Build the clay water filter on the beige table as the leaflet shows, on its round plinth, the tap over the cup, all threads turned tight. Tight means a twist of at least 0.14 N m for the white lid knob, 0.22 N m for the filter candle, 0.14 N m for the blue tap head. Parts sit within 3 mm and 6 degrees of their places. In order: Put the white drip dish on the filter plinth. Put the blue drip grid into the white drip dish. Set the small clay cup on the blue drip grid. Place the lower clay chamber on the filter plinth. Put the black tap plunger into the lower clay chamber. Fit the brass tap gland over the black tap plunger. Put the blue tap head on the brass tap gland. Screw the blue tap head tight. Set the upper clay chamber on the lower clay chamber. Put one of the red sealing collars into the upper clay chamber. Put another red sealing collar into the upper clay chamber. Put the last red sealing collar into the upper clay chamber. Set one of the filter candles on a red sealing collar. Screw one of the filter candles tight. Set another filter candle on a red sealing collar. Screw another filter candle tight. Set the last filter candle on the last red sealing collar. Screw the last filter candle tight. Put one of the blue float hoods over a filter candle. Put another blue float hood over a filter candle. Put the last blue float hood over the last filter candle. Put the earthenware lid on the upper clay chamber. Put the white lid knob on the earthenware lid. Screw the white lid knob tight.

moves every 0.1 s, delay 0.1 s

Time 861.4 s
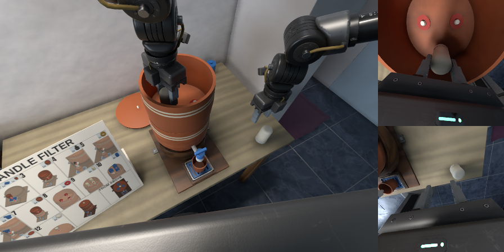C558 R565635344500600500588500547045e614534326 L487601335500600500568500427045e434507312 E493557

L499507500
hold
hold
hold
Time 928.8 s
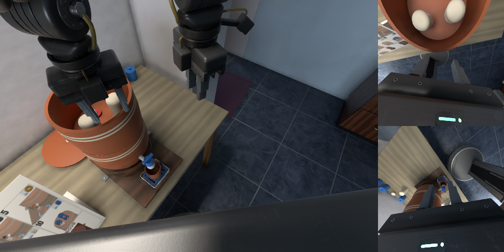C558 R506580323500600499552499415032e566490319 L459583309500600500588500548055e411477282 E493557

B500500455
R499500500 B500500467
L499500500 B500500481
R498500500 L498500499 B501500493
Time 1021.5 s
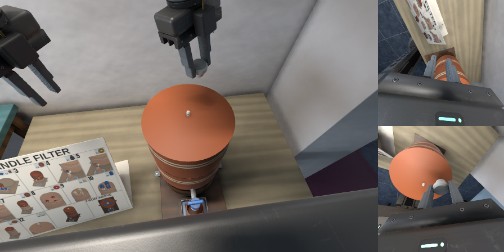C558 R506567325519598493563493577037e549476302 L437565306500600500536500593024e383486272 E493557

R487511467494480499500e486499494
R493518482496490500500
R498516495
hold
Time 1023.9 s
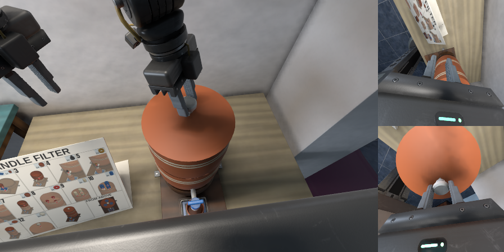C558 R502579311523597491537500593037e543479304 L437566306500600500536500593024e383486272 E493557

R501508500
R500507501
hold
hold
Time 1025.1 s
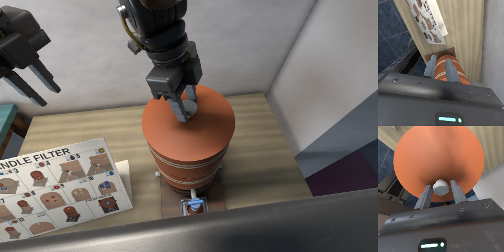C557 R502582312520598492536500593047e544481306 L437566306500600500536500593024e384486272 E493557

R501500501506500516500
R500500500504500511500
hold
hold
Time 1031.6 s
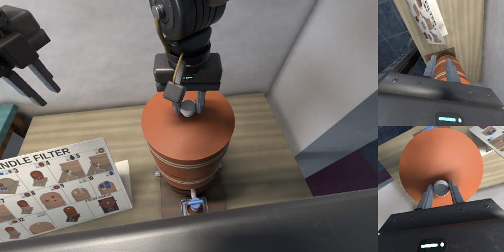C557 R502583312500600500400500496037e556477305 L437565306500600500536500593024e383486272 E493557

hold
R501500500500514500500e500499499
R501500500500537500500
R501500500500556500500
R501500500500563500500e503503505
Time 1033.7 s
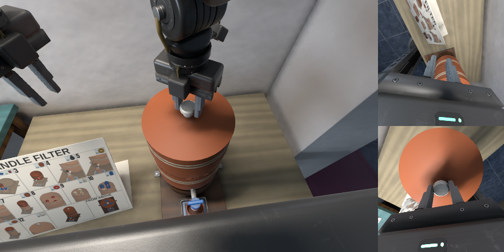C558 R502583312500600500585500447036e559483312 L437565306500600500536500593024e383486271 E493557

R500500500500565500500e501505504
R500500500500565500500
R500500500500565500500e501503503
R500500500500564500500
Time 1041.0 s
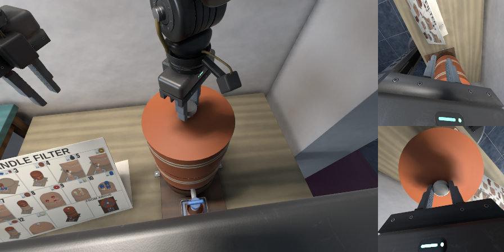C557 R502583312500600500447500415037e559486315 L437565306500600500536500593024e383486272 E493557

hold
R500500500500499500510
hold
hold
hold
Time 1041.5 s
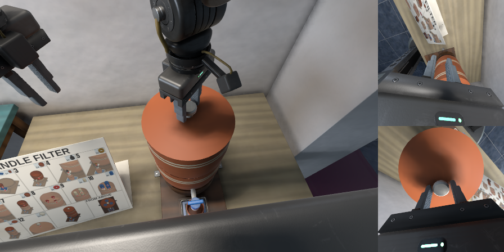C557 R502583312500600500447500415047e559487316 L437565306500600500536500593024e383486272 E493557

R500500500500487500500
R500500500500464500500
R500500500500445500500e499495496
R500500500500437500500
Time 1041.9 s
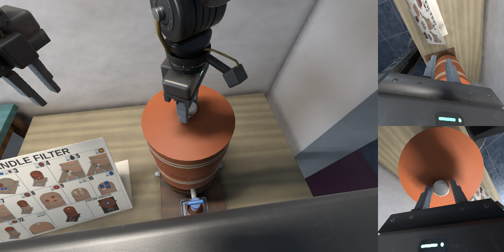C558 R502583312500600500475500403047e559486315 L437565306500600500536500593024e383486272 E493557

R500500500500435500500
R500500500500436500500e499495495
R500500500500436500500
R500499500500435500500
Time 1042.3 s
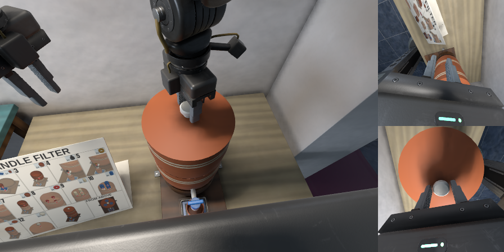C558 R502583312500600500559500419047e559485314 L437566306500600500536500593024e383486272 E493557

R500499499500435500500e499495495
R500500500500436500500
R501500500500436500500e498495495
R500500500500435500500
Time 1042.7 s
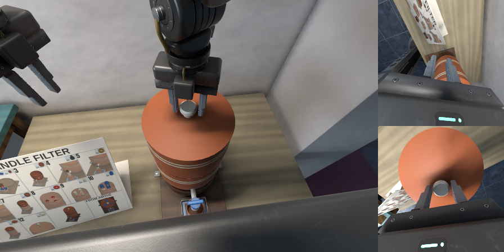C557 R502583312500600500600500494047e558483312 L437565306500600500536500593024e383486272 E493557

R500500500500435501500e499495495
R500500500500435501500
R501499500500436500500
R500500499500436500500e498496495
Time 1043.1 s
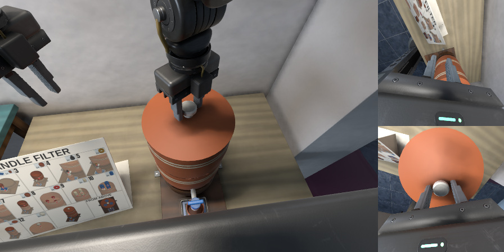C558 R502583312500600500567500574047e558481310 L437566306500600500536500593024e383486272 E493557

R500500500500436500500
R500500500500435500500
R500499500500435500500e498495495
R500500500500436501500
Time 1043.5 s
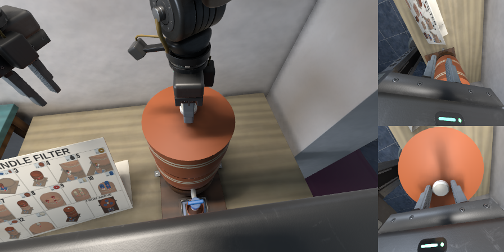C557 R502583312500600500485500599047e557480309 L437565306500600500536500593024e383486272 E493557

R500500500500436501500e498495494
R500500499500436500500
R500500500500436500500
R500500500500435500500e497496495
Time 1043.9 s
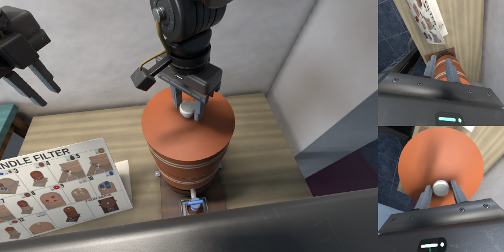C558 R502583311500600500414500551047e556478306 L437566306500600500536500593024e383486272 E493557

R500500500500449500483
R501500500500472500500
hold
R500500500500499500500
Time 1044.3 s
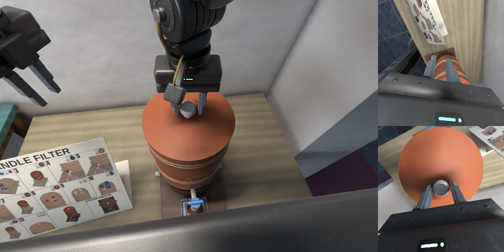C557 R502583312500600500400500496037e555477305 L437566306500600500536500593024e383486272 E493557

hold
hold
R500500500500513500492
R500500500500535500500
R500500500500553500500e502503503
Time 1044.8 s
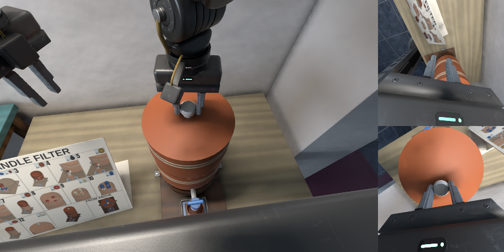C557 R502583312500600500400500507036e555477305 L437566306500600500536500593024e383486272 E493557

R500501500500559500500
R500501500500561500500
R500501500500561500500e501503505
R500502500500561500500
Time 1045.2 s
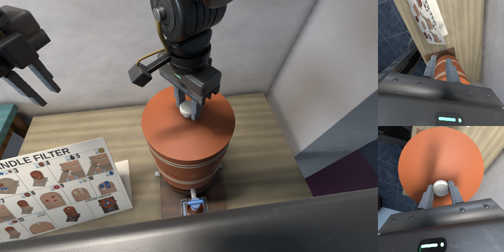C557 R502583312500600500436500577036e556479307 L437565306500600500536500593024e383486272 E493557

R500502500500561500500
R500502500500560500500e501505504
R500503500500561500500
R500503500500561500500e500504504
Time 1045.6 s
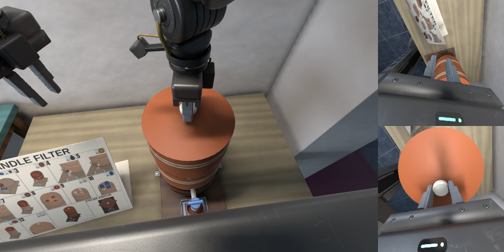C557 R502583312500600500514500599036e557480309 L436566306500600500536500593024e383486272 E493557

R500503500499561500500
R500503500499561500500
R500503500500561500500e500505505
R500503500500561500500
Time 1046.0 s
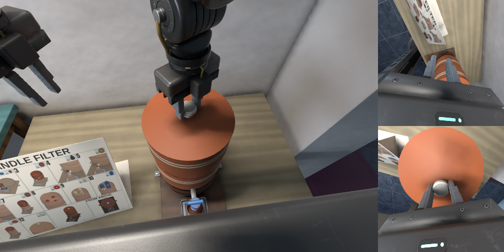C557 R502583312500600500583500556036e558482311 L437566306500600500536500593024e383486272 E493557

R500503500499561500500e500505504
R500503500499560500500
R500503500500561500500
R500503500500560500500e501505506
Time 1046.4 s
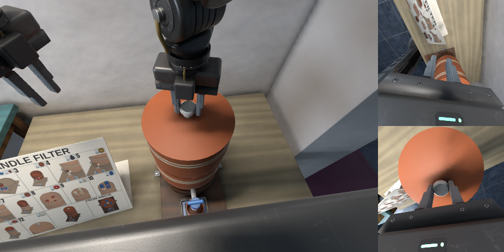C557 R502583312500600500597500476036e558483312 L437565306500600500536500593024e383486272 E493557

R500503500500561500500
R500503500500561500500e500504505
R500503500500561500500
R500503500500557500500e501505504
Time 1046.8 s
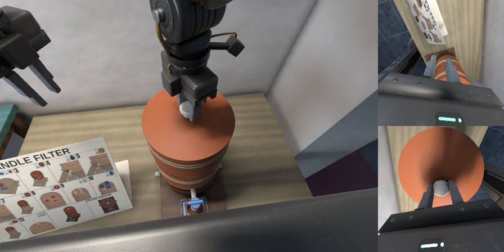C557 R502584312500600500548500412036e558485314 L437566306500600500536500593024e383487272 E493557

R500504500500551500500
R500503500500540500500
R500503500500530500500e500502503
R500503500500518500500
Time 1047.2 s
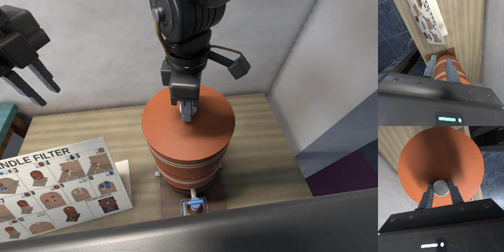C557 R502583312500600500486500401036e559486315 L437565306500600500536500593024e383486272 E493557

R500503500500508500500
R500503500500503500500
hold
hold
R500503500500501500513
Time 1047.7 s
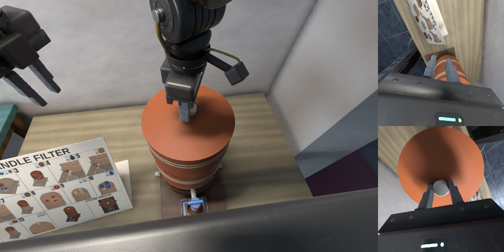C557 R502584312500600500476500403036e559486315 L437565306500600500536500593024e383486272 E493557

hold
hold
hold
R501500500
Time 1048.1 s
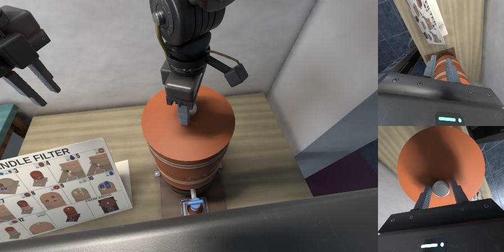C558 R502584311500600500475500403049e559486315 L437565306500600500536500593024e383486271 E493557

hold
hold
hold
R500489500
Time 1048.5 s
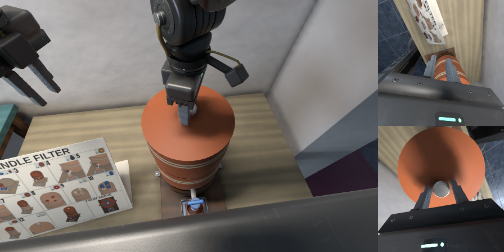C557 R502584312500600500475500403049e559486315 L437565306500600500536500593024e383486272 E493557

R503479502
R516475511
R531478521
R544481530e545494491
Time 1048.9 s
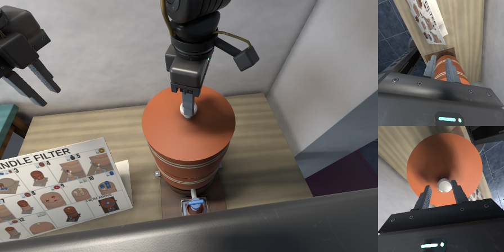C557 R506577315500600500475500403049e564484313 L437566306501600500536499593024e384486272 E493557

R549485534e546496491
R550486535e543498490
R549486534e540500491
R548486533e535501490
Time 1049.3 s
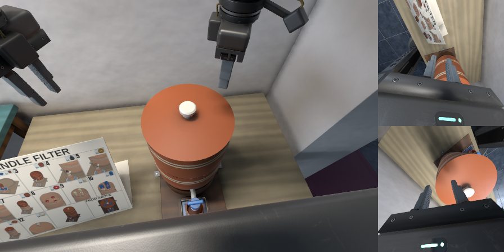C558 R524571328500600500475500403049e581482310 L436565306500600500536500593024e383486271 E493557

R545488531e529501490
R538490526e520500492
R527493518e513500494
R513496510e505499497
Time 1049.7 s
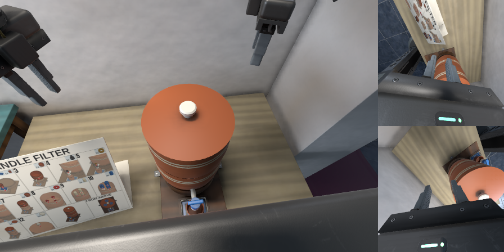C558 R541566339500600500475499403049e593483306 L436565306500600500536500593024e383486271 E493557

hold
hold
hold
hold
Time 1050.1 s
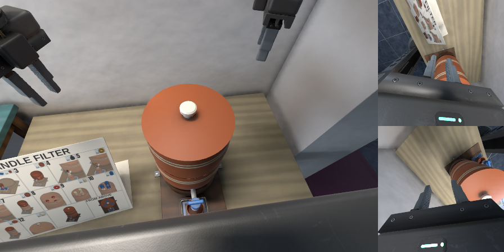C557 R543565341500600500475500403049e595482306 L437566306500600500536500593024e383486272 E493557

R501500500
hold
hold
hold
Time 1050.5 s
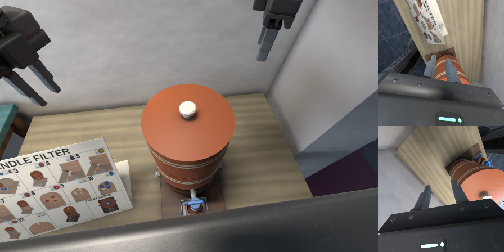C558 R543565341500600500475500403049e595482306 L436565306500600500536500593024e383486272 E493557

hold
hold
hold
hold
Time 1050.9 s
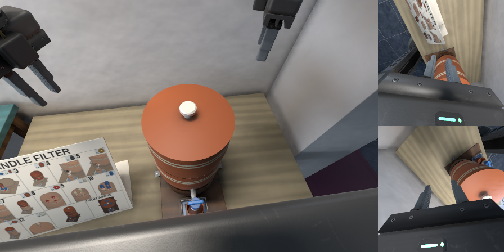C558 R543565341500600500475500403049e595482306 L437566306500600500536500593024e383486272 E493557

hold
hold
hold
hold
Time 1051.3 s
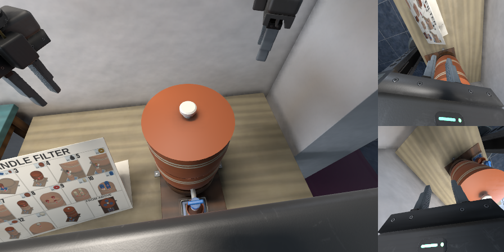C558 R543565341500600500475500403049e595482306 L437566306500600500536500593024e383486272 E493557

done
